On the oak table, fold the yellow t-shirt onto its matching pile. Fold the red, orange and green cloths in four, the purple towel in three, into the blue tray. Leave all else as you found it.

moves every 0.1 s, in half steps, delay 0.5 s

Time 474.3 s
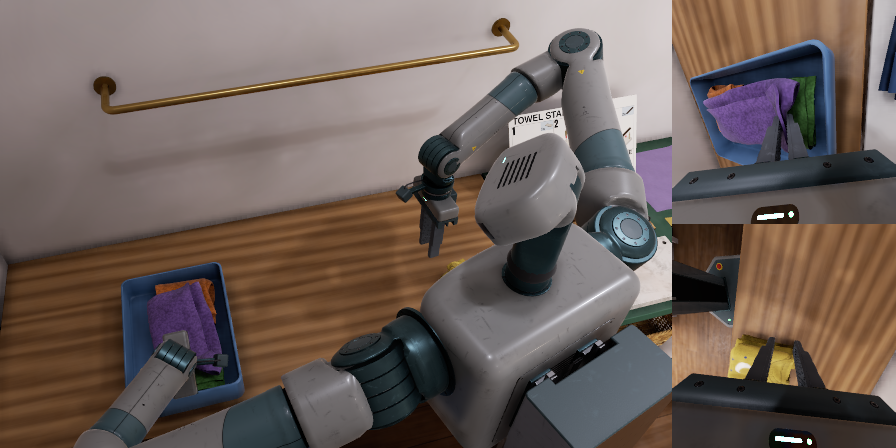C547 R551774486502600495466505594034e620673525 L414811431487587548522550416020e412715322

hold
hold
L506498491492500498500
L510500482483500496500
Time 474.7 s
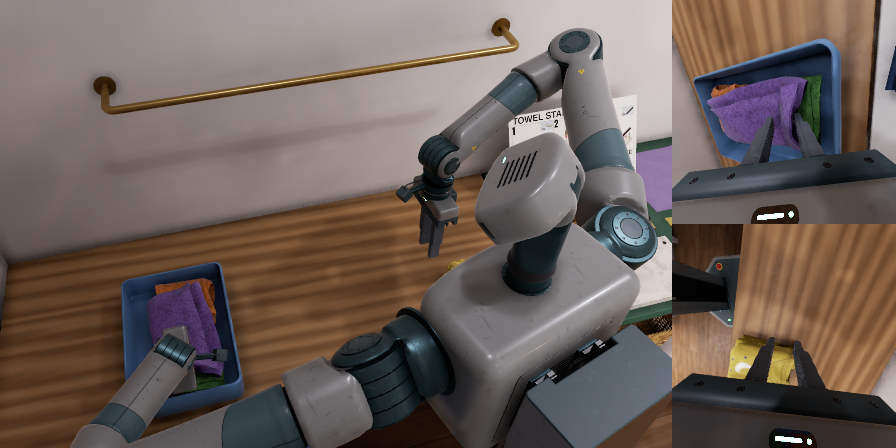C547 R551774486502600495466505594034e620673525 L413809433488587548522550416038e412715324

L514500474475500494500
L515500472472500494500
L515500472471500492500
L513500473471500492500
L513500473470500493500
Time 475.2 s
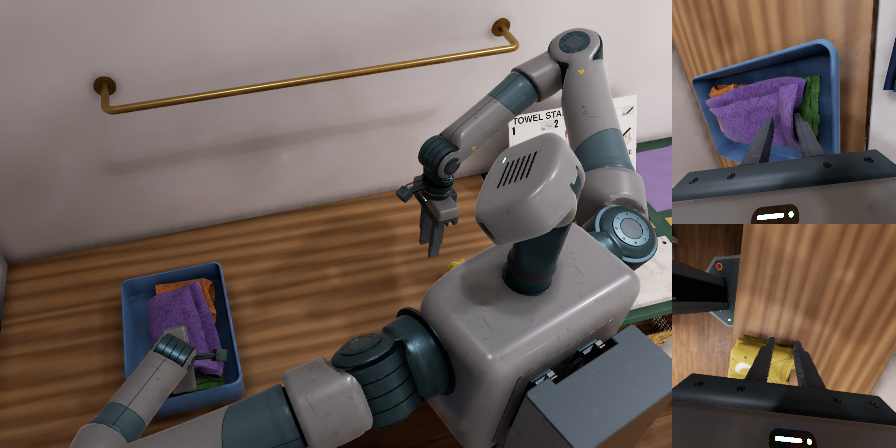C547 R551774486502600495466505594034e620673525 L413810432488588546523548415038e412715324

L513498475471500492500
L512498481
L507496489488500496500
hold
